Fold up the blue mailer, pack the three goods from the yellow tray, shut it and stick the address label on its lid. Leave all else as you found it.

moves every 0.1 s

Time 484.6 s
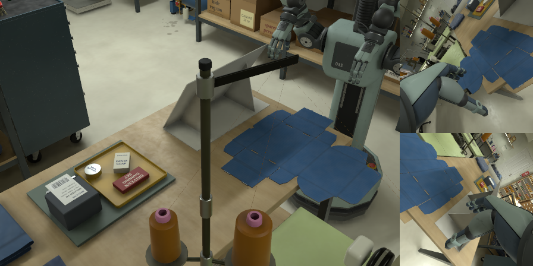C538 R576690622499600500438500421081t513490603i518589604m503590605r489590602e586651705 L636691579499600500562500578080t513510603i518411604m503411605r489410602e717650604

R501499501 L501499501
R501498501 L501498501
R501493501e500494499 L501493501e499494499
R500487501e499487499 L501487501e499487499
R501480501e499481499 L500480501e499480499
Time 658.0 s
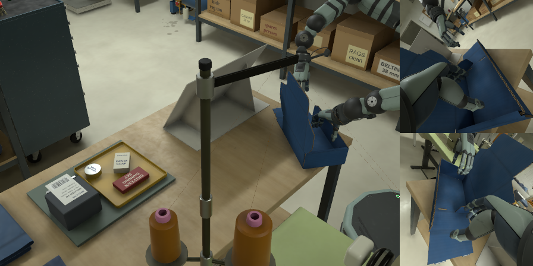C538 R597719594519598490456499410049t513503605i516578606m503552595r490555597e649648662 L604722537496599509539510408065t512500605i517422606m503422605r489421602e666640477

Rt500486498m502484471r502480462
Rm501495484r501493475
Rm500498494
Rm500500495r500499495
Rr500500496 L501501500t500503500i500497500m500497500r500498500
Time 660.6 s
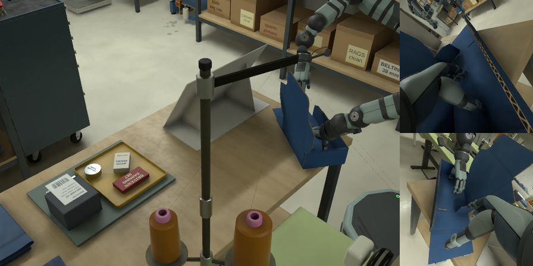C538 R597719594518598490456499410060t513489603i513588604m505537562r492534556e649649662 L600744541498600502543502410075t513506604i518417605m504420604r489416602e656654486

R499500499500501500500t500501500 Lt500497500i500499500m499494502
R498504497498507498500 L504515497m499493502
R496509495496513495500i499500500 L504517497m499492502
R494512495495517494500 L504518497t500496501i500501500
R493512495495518494500t500501500i500499500 Lm498491502
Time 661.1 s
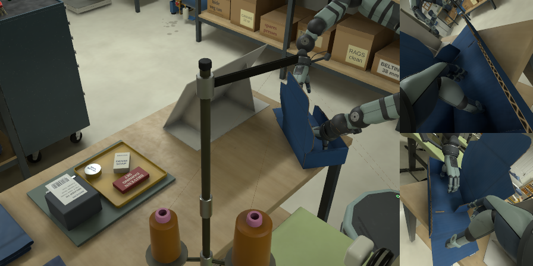C538 R596723592522596480440497420059t513491603i512588604m505537562r492534556e649652663 L600744541497600502543503410075t513507604i518417605m504420604r489416602e656654486

R494511494495519494500 L504519497t500495501
R494513494495518495500 Lm498490502
R496520495496514496500i500501500 Lt500494501m498489502
R497528497497509498500 Lt500494502m498489502
R500532496 Lm498488502
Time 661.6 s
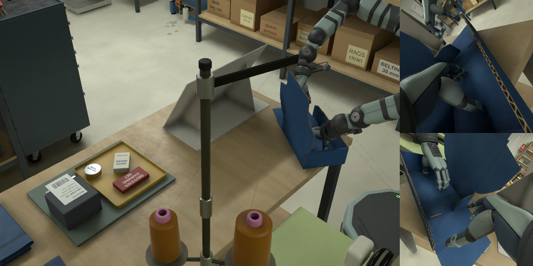C538 R594731589522592469423497436058t513492603i513588604m505537562r492534556e648659665 L600744541497600502543503410075t512506604i518417605m504420605r489416602e656654486

R502532494500500500500 L503520497t501494502
R507522486502497502500 Lt501493501m498487501
R511512478504497503500 Lm498486500
R510504472505499505500e491499486
R505501470506501506500 Lm497485500
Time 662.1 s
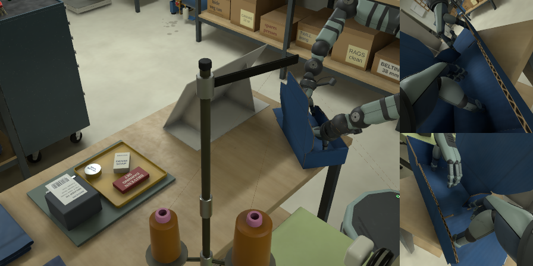C538 R598741580517595474424496435058t513492603i513587604m505537562r492534556e644662659 L600744541497600502543503410074t513505604i518417605m504419605r489416602e656654486

R499500470507502507500 L503520498
R493500471507502507500 Lt500493501m497485500
R488501475506503506500
R486501480506503505500 Lm497484500
R485501486505502504500
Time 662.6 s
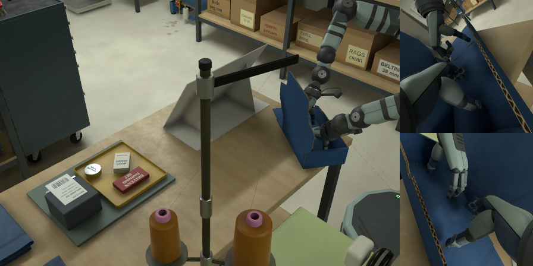C538 R594741567506599485422495438058t513492603i513587605m505537562r492534556e637659645 L600744541497600502543503410074t512504604i518417605m504418605r489416602e656654486

R485501490504502504500
R489501495
R496501500 Lm497484499
R508501511498499498500
R519501523495497495500 Lt501494502
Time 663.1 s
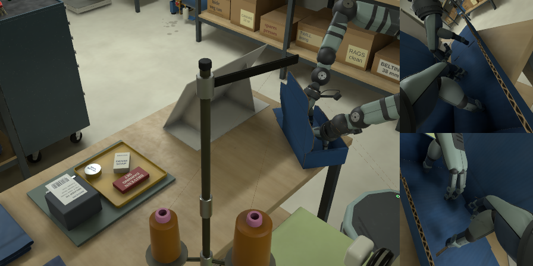C538 R594741568505599486422495438057t513492603i513587605m505537562r492534556e636659642 L600744541498600502543503410078t513505604i518417605m503411605r489416602e656654486

R519500535492497493500e517507544 L503519499
R512500541492497492500e521510547 Lt500494501m499491499
R506497548491497491500e525508545 Lt499491501i500503501m501502501
R504493552489497489500e528506542 Lt500484501i500507501m502510501
R513493551488499488500e532508541 L504519497t500476502i500511502m502513502
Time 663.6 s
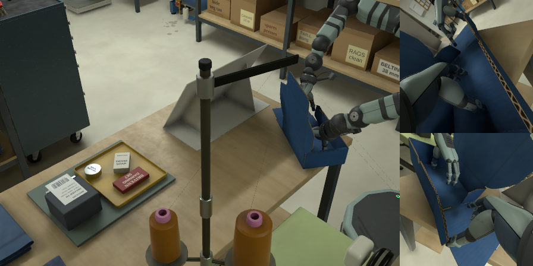C538 R600738591521593470424496435057t513492603i513587604m505537562r492534556e648662665 L600744541498600502543502410080t513506604i518418605m503407605r489416602e656654487

R524496545488502488500e536511540 Lt500477502
R535500538488504487500 Lt500478502i500510502
R540503533489505487500 Lt500479501m500508501
R528503520493504491500 Lt500479501i500510501m500508501
hold
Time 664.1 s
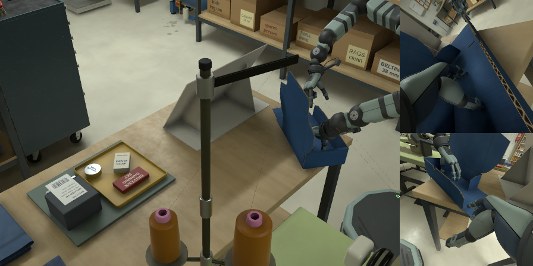C538 R617738606534581452420499441058t513492603i513587604m505537562r492534556e667668683 L599744542498600501544502410072t513501605i517420606m503412605r489416602e655654487

R500500498
hold
R500501499 Lt500486501i500506501m501504501
R508503498499502499500 L506521495t500488501i500505501
R518506496499503498500 Lt500490501m500503501
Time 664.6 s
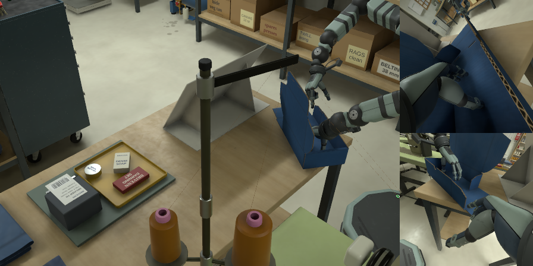C538 R619739606534580451419500442058t513492603i513587604m505537562r492534556e668668684 L599744542498600501544501410070t513499605i518421606m503412605r489416602e655653487

R516507488499503497500 Lt500491501i500504501
R506506480 Li500504500
R491504480501497501500 Lt501489500i500505500
R479501485504492504500 Lt501487501i500506501m501504501
R473499489506487506500 Lt501488501i500506501
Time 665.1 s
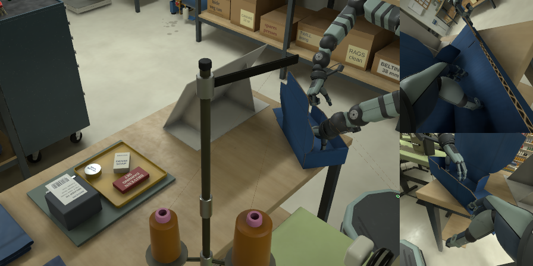C538 R617741599536582456422500437057t513492603i513587605m505537562r492534556e663668680 L599744542498600501544501410070t512499605i517421606m502412605r489416602e655653487

R472498490507484508500 Lt501490501i500504501
R473498487507483509500
R476498483507483509500 Li500505500
R480499480506483510500 Lt501489500
R484499478505483510500i500503499
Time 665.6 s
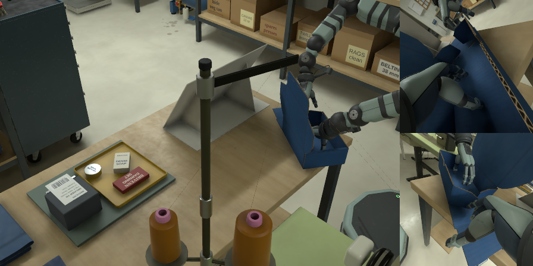C538 R605740592532592476445498417057t513492603i513586605m505537562r492534556e648662666 L599744542498600501544501410070t512500605i517421606m503413605r489416602e655653487

R490500476505484511500 Lt501490501i500504501
R494500474504484511500 Lt500493501i500502501m501503501
R500500473504484511500i500503499e488496478 Lt500496500i500501500m501502500
R505501472504484512500 Lt500497500
R512502475503485512500
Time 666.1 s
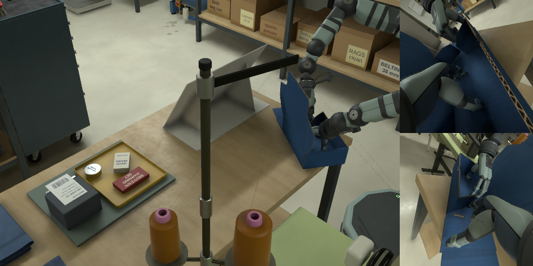C538 R604740579517598491472496404058t513492603i513588604m505537562r492534556e641658653 L599744542498600501544501410070t512500605i517421606m503413605r489416602e655653487

R516502479502485512500 Lt500498501i500500501
R518502486502487510500 Lt500500501i500499500
R517501493501489509500 Li500498500
R511501497500493505500 Li500499499
R503501500 Lt501498500i501500500m500501500
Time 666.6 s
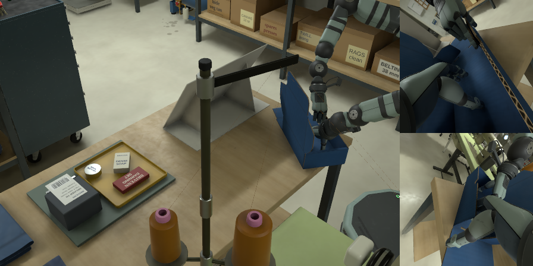C538 R611741575503600495491495401059t513492603i512589604m505537562r492534556e640655650 L599744542498600501543501410069t512500606i517421606m503414605r489416602e655653487

R488500505500505496500i500499500 Lt501494500i500502500m500502500
R476499511500511491500 Lt501495500
R473499520499514489500 Lt501497500i501500500
R477499528498514489500t500504501i500495501 L505521494t501499500i501500500m500501500
R478495534498511498500t500508498i500491498 Lt501500500i500499500
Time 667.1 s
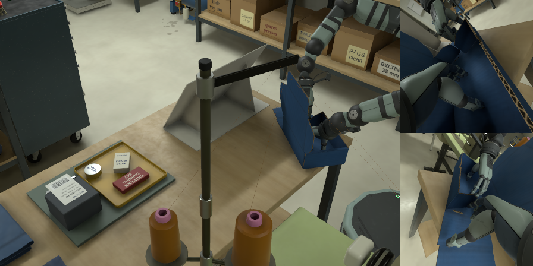C538 R601740585517598491471496404054t513494604i512585604m505537562r492534556e641657653 L599744542498600501543501410070t513500605i517420606m504414605r489416602e655653487

R477490536499506508500t500511501i500490502r500500499 Lt500501500i500498500m500500501
R483492531497503511500t500502500i500498500 Lt500502500
R493499524493503509500t500502497i500497496e517510528
R499503519491502507500t500502494i500497494e517515527 Lt500503500
R500503518491502507500t500503494i500497494r500500501e518517526 Li500497500
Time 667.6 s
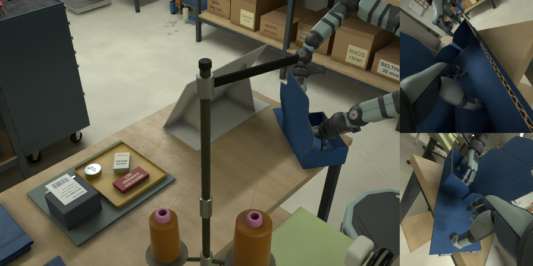C538 R595738599500598480467481407041t513502600i512575600m505537562r492534555e649660666 L599744542498600501543501410070t512500605i517421606m504414605r489416602e655653487

R500503517491502507500t500504494i500497494e517514522
R500504517490502507500t500505494i500496494
R500504518490502507500t500505494i500496494 Lt500502500i500497499
R500504518490502507500t500504495i500496496 Lt500499500i500500499m500501500
R500508512488502507500t500504498i500499499 Lt500499500i500501500
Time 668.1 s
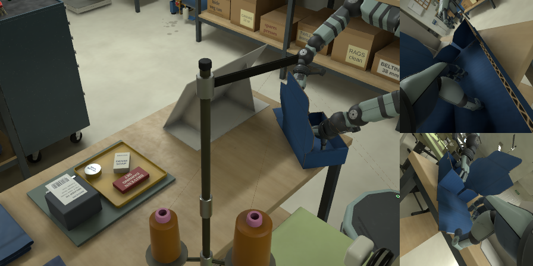C538 R595740608486592463468460414031t513509591i513569592m505537562r492534556e658667676 L599744542498600500543501410071t512501605i517419605m503415605r489416602e655653487

R501514506486501506500t500505500i501494498m500500499r500500498 Lm500500501
R500512502490500504500t500500499i500499500m501500500r500500499 Lt501500500i501500500
R500506500t500501499i500498499m501500500 Lt500501500m500500501
R499500498499500500500t500499499i500502500m500500501r500500501 Lt500502500i500499500
Ri500501500m499500500 Lm500499501
hold
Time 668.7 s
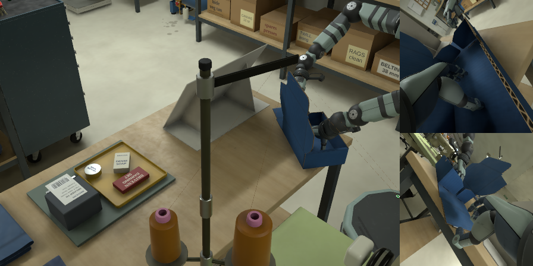C538 R595743609482586452470449420028t513511590i513567591m505537562r492534556e659674678 L599744542498600500543501410071t512501605i517418606m504415605r489416602e655653488

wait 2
R499501498
R498501497
R498501497
hold
R499500498
hold
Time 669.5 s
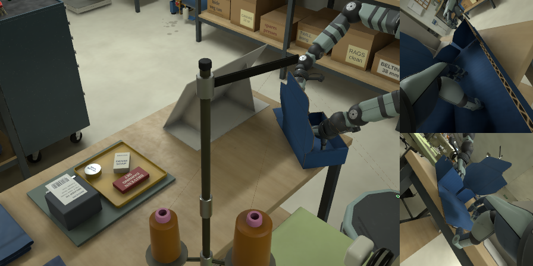C538 R595743608482586452469449420028t513511590i513567591m505537562r492534556e659674677 L599744542498600500543501410071t512501605i517418606m504415605r489416602e655653488

hold
R500504499
R502509499
R502513499500500500500
R502513498
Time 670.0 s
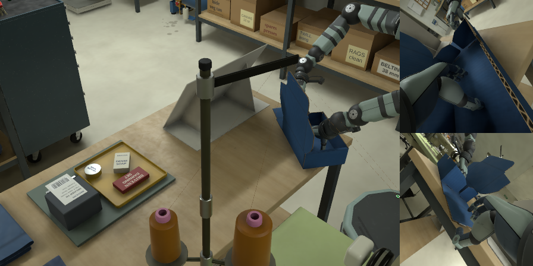C538 R596747608482586452470449420028t513511590i513567591m505537562r491534556e658676677 L599744542498600500543501410071t512501605i517418606m504415605r489416602e655653488

R502508491
R503502483500500500500
R502490484
R501480491501500500500
R500474496503500499500
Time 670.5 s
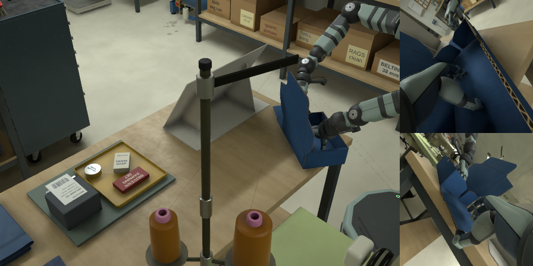C538 R597743603482586453470449419028t513511590i513567591m505537562r491534556e658674676 L599744542498600500543501410071t512501605i517418606m504415605r489416602e655653488

R500473495504500498500
R500472492504500498500
R500471489504500499500e506486504
R501470484505500498500
R502471481507500497500
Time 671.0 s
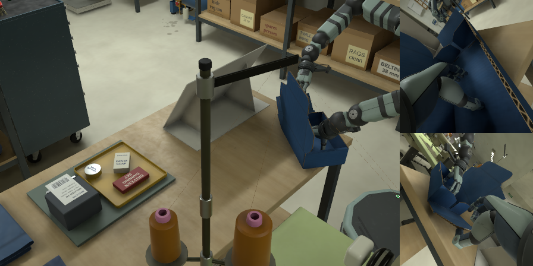C538 R597728598485590460468457416029t513511590i513567591m505537562r491534556e660666678 L599744542498600500543501410071t512501605i517418606m504415605r489416602e655653487

R503473475510499497500
R503475471511499496500
R504478466512500496500
R504482463512500496500
R505487461511500495500
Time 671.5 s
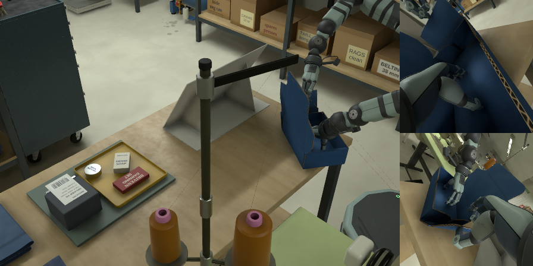C538 R600717584491597478466477409029t513511590i513567591m505537562r491534556e653652668 L599744542498600500543501410072t512501605i517418606m504415605r489416602e655653487

R505491463511500495500
R500496489508502497500t500501500
R494500523503504498500e509502513
R490505546497508496500 Lt500501500
R489507551493510494500t500499500i500501500 Lt500501500i500501500m500500501
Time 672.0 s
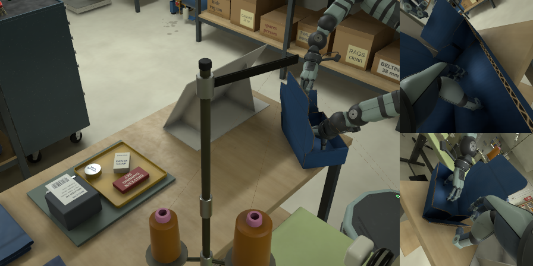C538 R598716590497599484457484411028t513511591i513568591m505537562r491534556e653649666 L599744542498600500543501410071t512501605i517418606m504415605r489416602e655653488

R492504545492512492500t500497501i500503501
R496499538493513491500t500499500i500501500
R498497534493513490500t500496503i500503503
R499497533493513490500t500498501i500502501
R500500530493513490500t500495505i500505505
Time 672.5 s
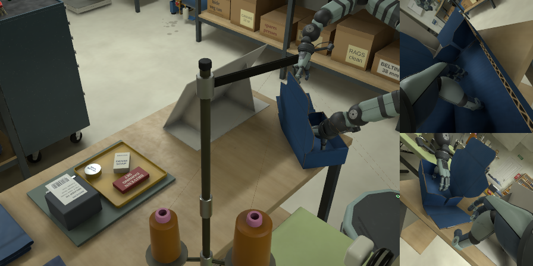C538 R598716610507595469435481426034t513507593i513571593m505537562r491534556e664656679 L599744542498600500543501410071t512501605i517418606m504415605r489416602e655653488

R501503524493513490500t500498502i500501501
R502508516492513491500t500497504i500503504
R503512509491513491500t500498503i500501502
R504515506491513492500t500496505i500504505
R505515506491513492500i500502502
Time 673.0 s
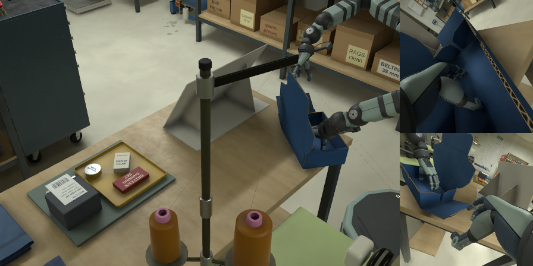C538 R600721616513587452418483446042t513502599i513577600m505537562r491534556e671663685 L599744542498600500543501410071t512501605i517418606m504415605r489416602e655653487

R505514506491513492500t500497503i500503504
R505514506491513492500t500497504i500504505
R503510503494509494500
hold
Rt500499500
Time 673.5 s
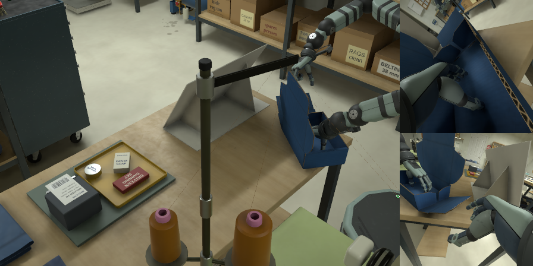C538 R602725618513580441409486461048t513498604i513581605m505537562r491534556e676668687 L599744542498600500543501410071t512501605i517418606m504415605r489416602e655653487

Rt500499500
hold
Ri500501500m500500502
Rt500497500i502503500m500501514r500499508
Rt500494500i504506500m499517534r499506529
Rt500493500i504506500m498538539r498528544
Rt500495499i503504499m499546526r498550536
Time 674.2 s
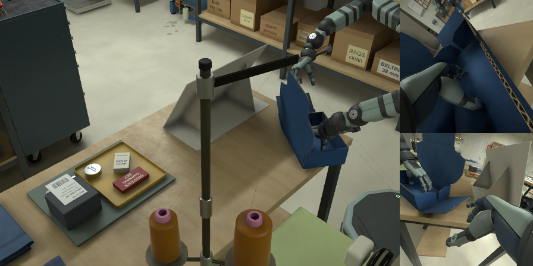C538 R601725618513580441409486461066t512492604i516588605m504552597r491539587e676668687 L599744542498600500543501410071t512501605i517418606m504415605r489416602e655653487

Rm500536509r499545516
Rm500520500r500526502
Rr500513498
Rr500508499
hold
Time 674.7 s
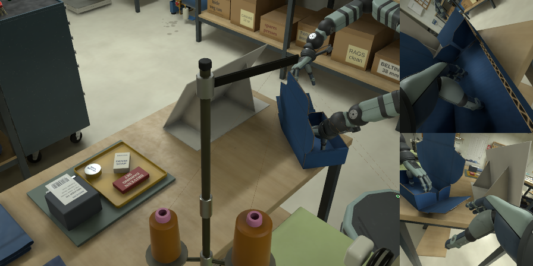C538 R601725618513580441409486461081t512490603i517586605m503589605r489588602e676668687 L599744542498600500543501410071t512501605i517418606m504415605r489416602e655653487

hold
hold
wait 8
R499506496500500495500t500502501i500501500m500497500r500497500
R498511493500500490500t500505502i501500500m500498500r500498500
R498514492500500488500i500498500m500495500r500496500
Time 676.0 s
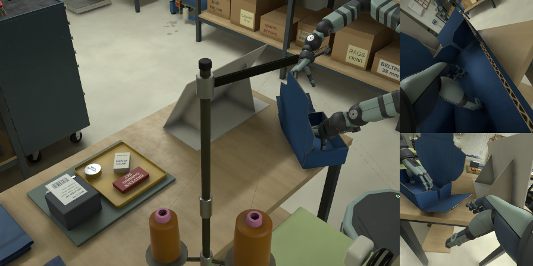C538 R601728617520578441408494461081t513492604i518586605m503588605r489588602e673666686 L599744542498600500544501410071t512501605i517418606m504415605r489416602e655653487

R498514492500500488500t500509502m500499500r500495500
R499513492499499488500t500501500m500499500r500499500
R499513492499499488500t500503500i500497500m500497500r500498500
R499513492500500488500t500502499i500495500m500495500r500496500
R499512491500501490500i500495500m500495500
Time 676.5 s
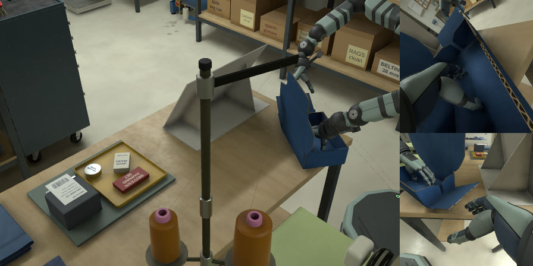C538 R602734614535572440409511460071t513498605i517581605m503583605r490583602e664665680 L599744542498600500543501410071t512501605i517418606m504415605r489416602e655653488

R501505486498503496500t500503500i500497500m500495500r500496500
R504497480496506503500t500505500i500497500m500498500r500496500
R505492477494508509500t500515500i500492500m500496500
R506491478493507514500t500502500i500499500m500499500r500499500
R505492480493506516500t500495500i500503500
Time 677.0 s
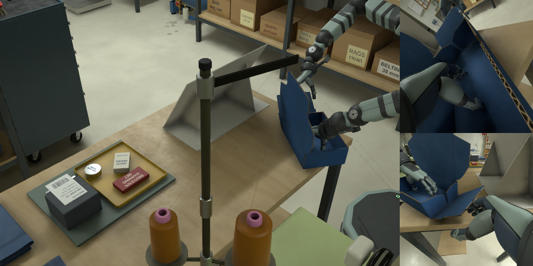C538 R603732604521569431405498469057t513507605i517575606m503578605r490578602e666667682 L599744542498600500543501410071t512501605i517418606m504415605r489416602e655653488

R505493482493506517500t500494500i500503500m500498500r500499500
R505494483492505517500t500495500i500503500m500501500r500501500
R505495482492505516500t500497500i500504500m500502500r500502500e504515503 Le498512498
R505496480494509514500t500497500
R506496477495513512500t500497500i501504500m500503500r500503500
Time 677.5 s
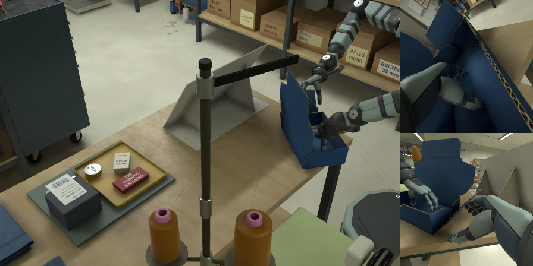C538 R605729594493563422407469483068t512499605i517580606m503579605r490580602e668674684 L599744542498600500543501410071t512501605i517418606m504415605r489416602e655654487

R507496475496515511500
R506497475497516510500t500498500i501504499m500503500r500503500
R505497476498517508500
R505498477499518506500t500499500
R504498479500517505500
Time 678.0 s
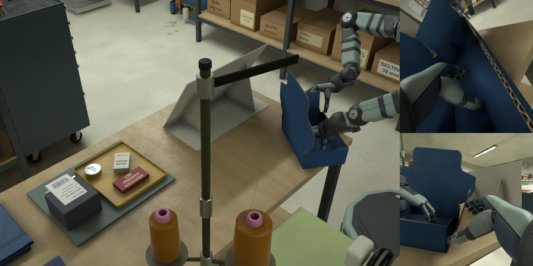C538 R607727583461556427412454512075t512496605i518585605m503582605r489583602e657684675 L599744542498600500543501410071t512501605i517418606m504415605r489416602e655654487

R503499481501516504500t500501500i500497501m500498500r500499500e480544465
R501500485502512505500t500502500i500496501m500499500r500498500e489542470
R499500490503506507500t500511501i500491501m500497500r500496500e497531480
R496498493504497509500t501522501i500485502m500493500e503509498
R496498494504490509500t502534497i500478501m500489500e508496511
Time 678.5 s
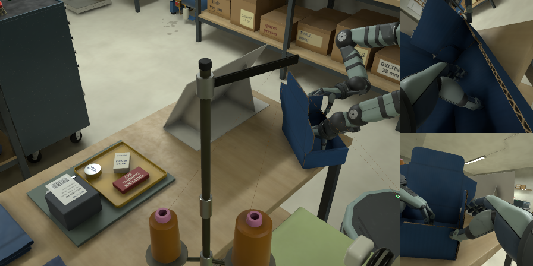C538 R607727577448554434419444518056t513507606i517574606m503577605r490579602e652700664 L599744542498600500544501410071t512501605i517418606m504415605r489416602e655653488

R497498496503492506500t501525498i500486500m500493500r500496500
R497498497501496503500t501513498i500495499r500495500
Rt500513496i501488497m500487499r500492500 Lt500498500
Rt500505498i501492499m500489500r500491500 Lt501494501i501503501m500502501
Ri501493499r500490500 L506521495t501491501i501504501
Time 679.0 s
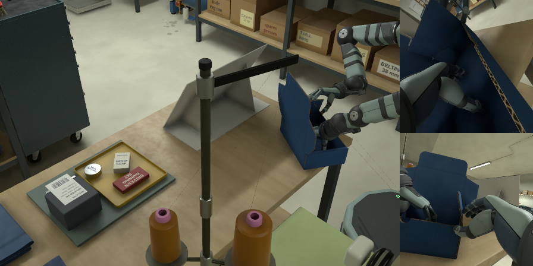C538 R607726577450553432420441512032t513518604i517562605m503562605r490569602e654698667 L599744542498600501544502410077t512505604i517417605m503413604r489416602e655654487

R498500498m500498500r500489500
Rt500503500i500498500r500490500
Rt500501500i500499500m500501500 Lt501491502
Lt501493501i500503500
Rt500499500i501500500 Lt501494501
